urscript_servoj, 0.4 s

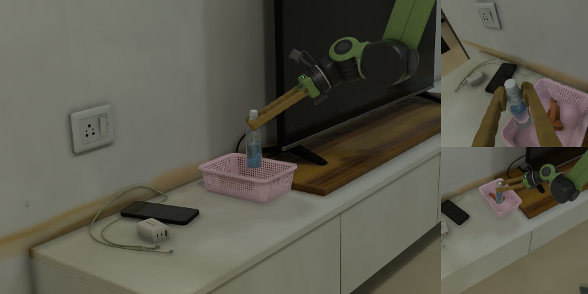R joints -48 63 160 48 50 119, 511 738 190, 0 86 -51, 100 0 0, 23. Torso joints 67. Camera -997 946 563, 96 -8 -27, -10 -99 -4
servoj([-0.8348, 1.0949, 2.7956, 0.8373, 0.8746, 2.0765])
rq_move(195)
set_torso([0.067])

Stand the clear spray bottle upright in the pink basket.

servoj([-0.7900, 1.1945, 2.8400, 0.8417, 0.9088, 2.0576])
rq_move(204)
